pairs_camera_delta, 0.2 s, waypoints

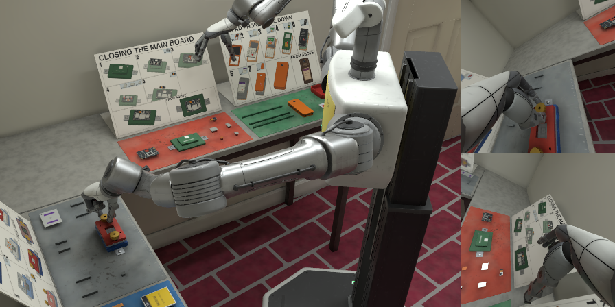R -50 -336 1947, -1 82 58, -100 -6 7, 104, tips 9 -10 133, 25 112 135, 7 113 135, -11 113 131. L -353 175 1554, -1 82 58, 83 33 -45, 10, tips 16 -33 134, 17 -69 135, 7 -49 67, -12 -46 60. Base. Camera 1096, 1 -81 -58

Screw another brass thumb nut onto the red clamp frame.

R: position x=+0 y=+0 z=+1 rotation rx=+0.1 ry=-0.1 rz=+0.0 thumb thumb_x=+0 thumb_y=+0 thumb_z=+0 | L: position x=+0 y=+0 z=+1 rotation rx=+0.4 ry=-24.0 rz=-17.2 grip=-10 thumb thumb_x=+0 thumb_y=-3 thumb_z=+0 index index_x=+0 index_y=+2 index_z=+0 middle middle_x=+0 middle_y=+2 middle_z=+12 ring ring_x=+1 ring_y=+3 ring_z=+10 | base forward=+0 left=+0 turn_left=+0.0
